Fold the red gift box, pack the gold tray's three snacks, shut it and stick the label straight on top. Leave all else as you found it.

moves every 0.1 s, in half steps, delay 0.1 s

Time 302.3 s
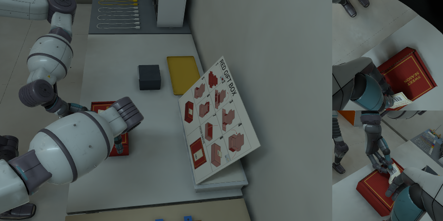C550 R474699376506598484463517591062t521517653i529599654m505599654e413617281 L449708402592538510538408504000t521453653i530439654m506436654e401648502

R504510571e531502549 L503506497498500537500t502488496
R503508566 L506506500498500534500i500505498
R502504541 L504504501498500523500
R499502513
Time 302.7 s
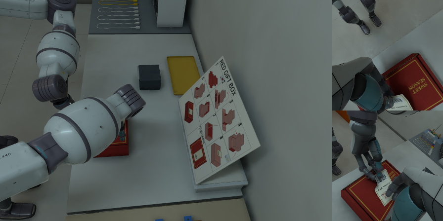C550 R475701389506598484463517591062t521517653i529599654m505599654e418618290 L450710402581559509558419506000t521453653i530440654m506436653e402647502

Lt502491498i499502500m500502499
hold
Lt502491497
R501502501 Li500505498
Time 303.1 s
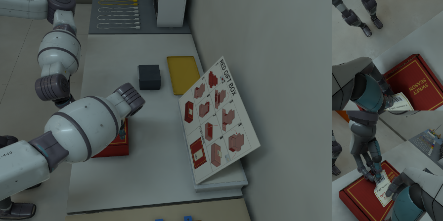C550 R474700389506599484463517591062t521517653i529599654m505599654e418618290 L449710402580559508559419506000t522452653i530437655m505436654e402647502

hold
L501502501
hold
hold
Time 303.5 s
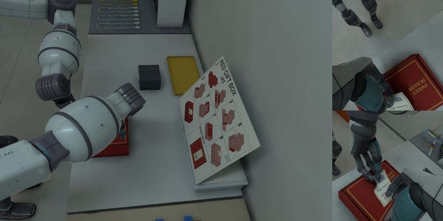C550 R475701389506599484463517591062t521517653i529599654m505599654e418618290 L450710402580559508559419506000t522452653i530437655m505436654e402647502

hold
hold
R495514511 L499500499500496500500
R491526524 L500500494500492500500
